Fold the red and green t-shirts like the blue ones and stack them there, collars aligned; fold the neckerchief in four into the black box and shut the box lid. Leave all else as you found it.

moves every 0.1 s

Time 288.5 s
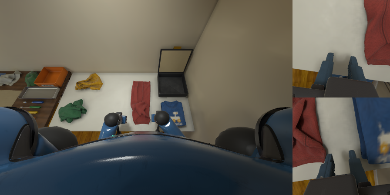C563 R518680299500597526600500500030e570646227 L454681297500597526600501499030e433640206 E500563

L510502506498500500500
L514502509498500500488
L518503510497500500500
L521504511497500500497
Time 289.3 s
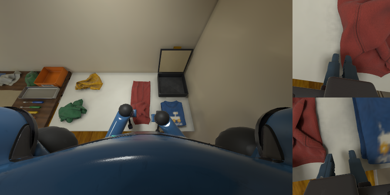C563 R518680299500597526600500500030e570646227 L470685305500598518600501499011e434647226 E500563

L519506511497500500500
L516506509498500500496
R500500500 L511506506498500499500
L507507503
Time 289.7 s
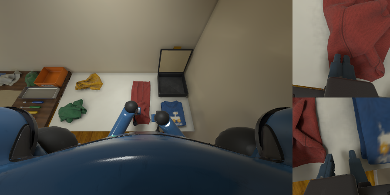C563 R518680299500597526600500500030e570646227 L477688309500599514600500500005e437649234 E500563

L503509501
L501511500
L500513500
L499514500
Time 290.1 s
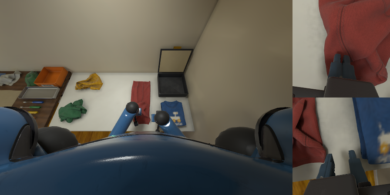C563 R518680299500597526600500500030e570646227 L478694310500599514600500500005e437649234 E500563

L499515500
L500514500
L500510500
L500506500
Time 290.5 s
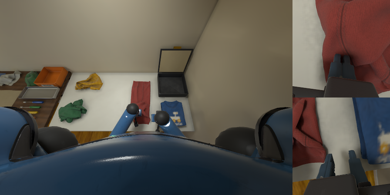C563 R518680299500597526600500500030e570646227 L478699310500599514600500500005e437649233 E500563

L499503499500500500497
L498501499
L496500499
L495500498500500500509
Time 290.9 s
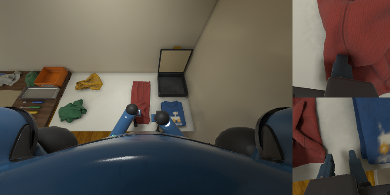C563 R518680299500597526600500500030e570646227 L476699309500599514600500500000e437649232 E500563

L493500497
L492500496
L491501496
L491500496
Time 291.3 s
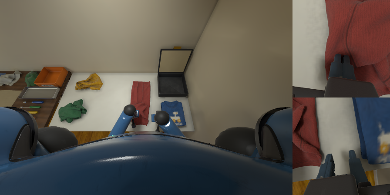C563 R518680299500597526600500500030e570646227 L473700308500599514600500500004e436648229 E500563

L490500495
L490500495
L491500496
L491501496
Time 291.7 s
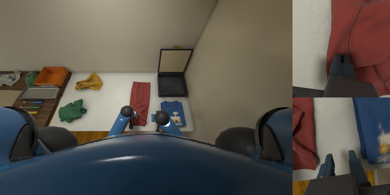C563 R518680299500597526600500500030e570646227 L469700306500599514600500500004e435647226 E500563

L492500496
L493500497
L495501498
L496500498
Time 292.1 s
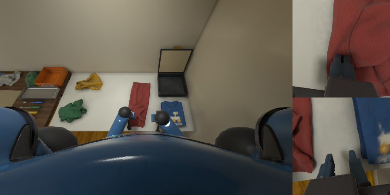C563 R518680299500597526600500500030e570646227 L466700305500599514600500500004e435647223 E500563

L497497498
L498493499
L500489500
L500486500
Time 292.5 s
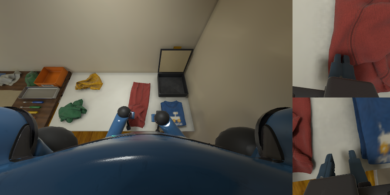C563 R518680299500597526600500500030e570646227 L465697304500599514600500500004e435647222 E500563

L499485499
L499485499500500500506
L498487498501500500500
L495488496502500500511
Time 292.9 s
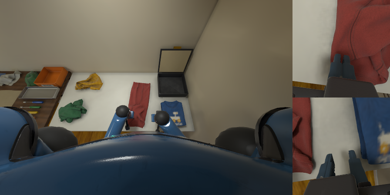C563 R518680299500597526600500500030e570646227 L464690303500599515600500499012e435647222 E500563

L493488494502500500500
L491488492503500500505
L489489491504500500500
L488489491505500500505
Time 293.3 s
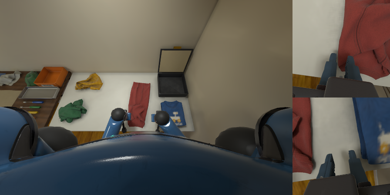C563 R518680299500597526600500500030e570646227 L460685300500598520600500499025e433644216 E500563

L489490491505500500500
L491492492504500501505
L493495494503500501500
L495497497
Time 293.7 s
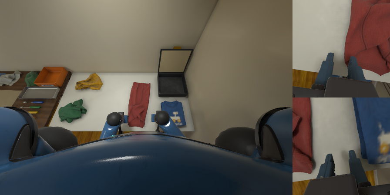C563 R518680299500597526600500500030e570646227 L456682297500597526600500499030e431641208 E500563

L497498498
hold
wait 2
R500500500500499500500 L501500500500501500500
R499500500500498500503 L501500500501502500503
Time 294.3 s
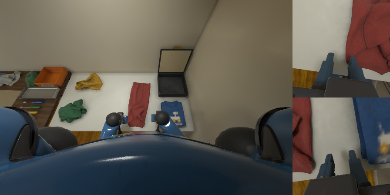C563 R518680299500597526600500501030e570646227 L456681296500597525600500499030e432640207 E500563

R497500500500495500500 L501501500501505499500
R495501500500493500500 L501501500500507499500
R494501500501491500500 L502500500500509500500
R493501500501489501500 L502500500500511500500
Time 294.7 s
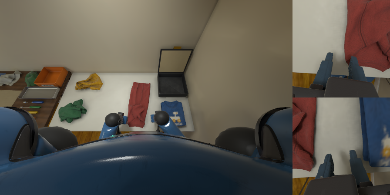C563 R517681299498597526600500509033e570646227 L457682296503597526600500491033e433640206 E500563

R492501499500487501500 L502501500500513500500
R491501499500486500500 L503502500501514500500
R490501499501485500500 L503501501501516499500
R489502499501484501500 L503501500500516499500
